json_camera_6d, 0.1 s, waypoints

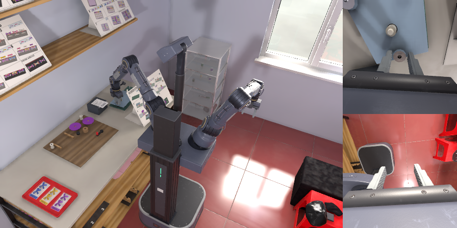R 506 -2 1807, -4 77 64, 89 32 -33, 62. L -442 -97 2251, -4 77 64, 72 46 -51, 35. Base. Camera 1441, 4 -77 -64
{"right": {"position": [0.506, -0.002, 1.807], "rotation": [0.464, -0.555, 0.691, 0.885, 0.325, -0.333], "gripper": 0.062}, "left": {"position": [-0.442, -0.097, 2.251], "rotation": [0.690, -0.441, 0.574, 0.723, 0.464, -0.512], "gripper": 0.035}, "base": [0.000, 0.000, 0.000]}

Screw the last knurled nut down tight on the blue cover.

{"right": {"position": [0.506, -0.002, 1.807], "rotation": [0.458, -0.553, 0.696, 0.888, 0.322, -0.328], "gripper": 0.062}, "left": {"position": [-0.443, -0.098, 2.251], "rotation": [-0.183, -0.634, 0.751, 0.982, -0.087, 0.165], "gripper": 0.035}, "base": [0.000, 0.000, -0.001]}
